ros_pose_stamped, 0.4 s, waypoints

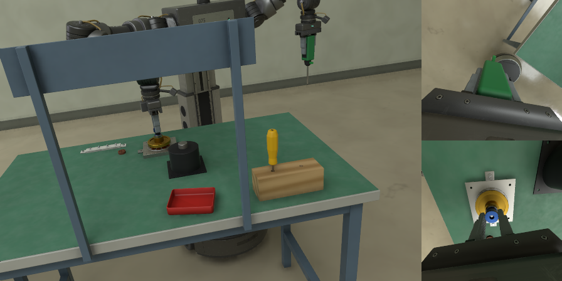R 370 -432 90, 0 0 -100, 98 -19 0, 26. L 396 317 255, 0 0 -100, 0 -100 0, 42. Base. Camera 1594 -835 575, -81 42 -41, 49 86 -10
right_pose: {position: {x: 0.3704, y: -0.4321, z: 0.0897}, orientation: {x: 0.772, y: 0.635, z: 0.000, w: 0.001}}
right_gripper: {position: 0.0265}
left_pose: {position: {x: 0.3958, y: 0.3166, z: 0.2546}, orientation: {x: 1.000, y: 0.000, z: -0.001, w: 0.002}}
left_gripper: {position: 0.0418}
base: {forward: 0.0000, left: 0.0000, turn_left: 0.000}

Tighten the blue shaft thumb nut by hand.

right_pose: {position: {x: 0.3693, y: -0.4322, z: 0.0895}, orientation: {x: 0.971, y: 0.238, z: -0.001, w: 0.001}}
right_gripper: {position: 0.0167}
left_pose: {position: {x: 0.3957, y: 0.3164, z: 0.2553}, orientation: {x: 1.000, y: 0.000, z: -0.001, w: 0.002}}
left_gripper: {position: 0.0301}
